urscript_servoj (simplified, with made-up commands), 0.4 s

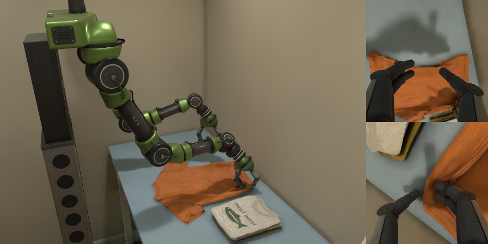R joints -9 19 67 -47 -61 -111, 654 -222 825, 14 -15 -98, -69 70 -20, 28, tips 0 -23 145, 12 22 147, -12 22 146. L joints -12 15 95 12 -71 162, 599 84 929, 0 0 -100, 86 -51 0, 49, tips 0 33 145, 12 -33 146, -12 -33 147. Torso joints 688. Base. Camera -43 -1291 1693, 31 86 -39, 93 -35 -3
right: servoj([-0.1615, 0.3349, 1.1775, -0.8246, -1.0571, -1.9379])
right: rq_move(199)
right: set_thumb([0.000, -0.023, 0.145])
right: set_index([0.012, 0.022, 0.147])
right: set_middle([-0.012, 0.022, 0.146])
left: servoj([-0.2175, 0.2553, 1.6496, 0.2130, -1.2374, 2.8244])
left: rq_move(156)
left: set_thumb([0.000, 0.033, 0.145])
left: set_index([0.012, -0.033, 0.146])
left: set_middle([-0.012, -0.033, 0.147])
set_torso([0.688])
set_base([0.000, 0.000, 0.0000])

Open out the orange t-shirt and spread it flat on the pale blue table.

right: servoj([-0.1621, 0.3337, 1.1732, -0.8291, -1.0531, -1.9319])
right: rq_move(197)
right: set_index([0.012, 0.022, 0.146])
right: set_middle([-0.012, 0.023, 0.147])
left: servoj([-0.3219, 0.3199, 1.4291, 0.1702, -1.0717, 2.8796])
left: rq_move(154)
left: set_thumb([0.000, 0.034, 0.145])
left: set_index([0.012, -0.032, 0.147])
set_base([0.000, 0.000, -0.0001])
